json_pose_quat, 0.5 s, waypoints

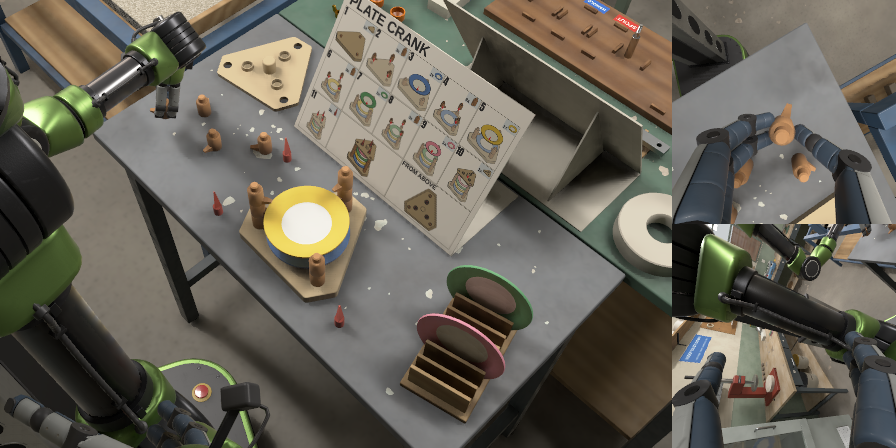R 121 -346 1420, -52 79 -32, 55 2 -84, 126, tips 0 -75 146, 12 74 147, -12 74 147. L 262 445 926, -25 5 -97, 20 98 0, 18, tips 0 18 145, 12 -19 146, -12 -17 146. Base. Camera 228 -602 2019, 19 51 -84, 94 -35 0
{"right": {"position": [0.121, -0.346, 1.420], "rotation": [0.581, -0.700, -0.414, 0.025], "gripper": 0.126, "thumb": [0.000, -0.075, 0.146], "index": [0.012, 0.074, 0.147], "middle": [-0.012, 0.074, 0.147]}, "left": {"position": [0.262, 0.445, 0.926], "rotation": [0.130, -0.100, -0.986, -0.013], "gripper": 0.018, "thumb": [0.000, 0.018, 0.145], "index": [0.012, -0.019, 0.146], "middle": [-0.012, -0.017, 0.146]}, "base": [0.000, 0.000, 0.000]}

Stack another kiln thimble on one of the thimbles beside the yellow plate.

{"left": {"position": [0.336, 0.338, 0.991], "rotation": [0.126, -0.243, -0.961, -0.030], "gripper": 0.003, "thumb": [0.000, 0.008, 0.142], "index": [0.012, -0.012, 0.144], "middle": [-0.012, -0.008, 0.144]}}
